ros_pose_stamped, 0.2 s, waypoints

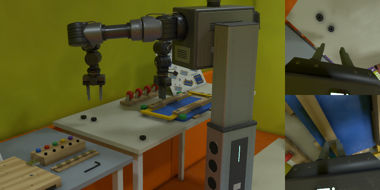R 444 19 72, 0 0 -100, -100 -9 0, 23. L 410 460 142, 0 0 -100, -53 -85 0, 49. Base. Camera -1431 1272 727, 83 -49 -28, -51 -86 0
right_pose: {position: {x: 0.4444, y: 0.0194, z: 0.0717}, orientation: {x: -0.737, y: 0.676, z: -0.001, w: 0.002}}
right_gripper: {position: 0.0229}
left_pose: {position: {x: 0.4102, y: 0.4604, z: 0.1415}, orientation: {x: 0.962, y: -0.273, z: 0.001, w: 0.001}}
left_gripper: {position: 0.0494}
base: {forward: 0.0000, left: 0.0000, turn_left: 0.000}

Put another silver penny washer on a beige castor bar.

right_pose: {position: {x: 0.4448, y: 0.0197, z: 0.0714}, orientation: {x: -0.737, y: 0.676, z: -0.001, w: 0.002}}
right_gripper: {position: 0.0150}
left_pose: {position: {x: 0.4101, y: 0.4605, z: 0.1416}, orientation: {x: 0.962, y: -0.273, z: 0.001, w: 0.001}}
